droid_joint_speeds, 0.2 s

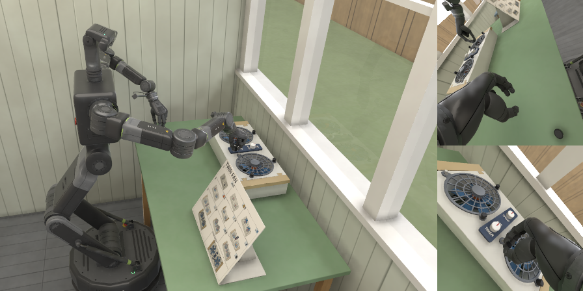R joints 79 29 -85 73 62 -54 31, 630 -122 959, 0 -1 -100, 95 32 -1, 8, tips 15 35 124, 24 57 126, 6 58 125, -10 43 56, -22 42 51. L joints 84 87 -112 125 95 -33 -36, 303 277 900, 1 -1 -100, -45 89 -1, 31, tips 15 -24 124, 24 -70 125, 7 -70 126, -10 -40 66, -21 -40 59. Torso joints 349. Base. Camera 18 -1624 2006, 28 79 -54, 96 -29 6

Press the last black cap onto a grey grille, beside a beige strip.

[0.00, -0.32, 0.03, -0.51, -0.03, 0.02, 0.03, 1.00, 0.000, 0.000, 0.000, 0.000, 0.000, 0.000, 0.000, 0.000, 0.000, 0.000, 0.000, 0.000, 0.000, 0.000, 0.000, -0.22, 0.57, -0.09, -0.05, 0.74, -0.22, -1.60, 0.68, 0.000, 0.000, 0.000, 0.000, 0.000, 0.000, 0.000, 0.000, 0.000, 0.000, 0.000, 0.000, 0.000, 0.000, 0.000, 0.001, 0.000, 0.000, 0.00]
